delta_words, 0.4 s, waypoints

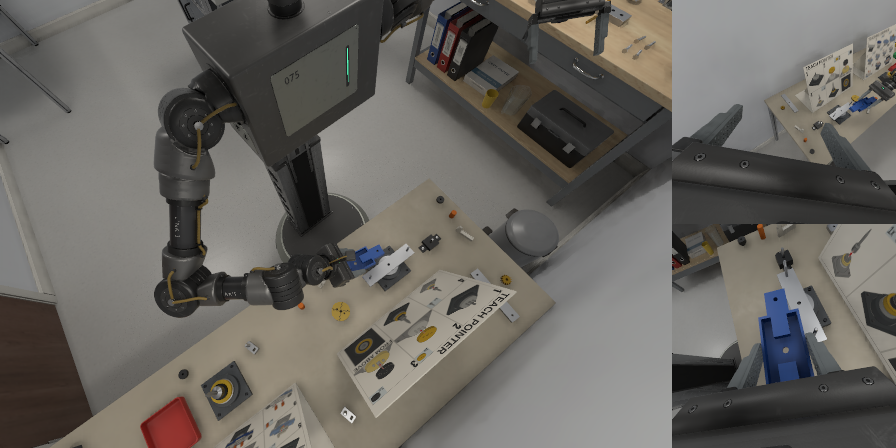R 18 880 253, 58 76 30, 46 0 -89, 59. L 472 486 598, 3 53 -84, -97 20 9, 110. Base. Camera 1837, -4 92 39, 100 4 0

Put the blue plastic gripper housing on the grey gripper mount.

R right 22 away 23 ccw 9 close 10 L right 0 B500500500
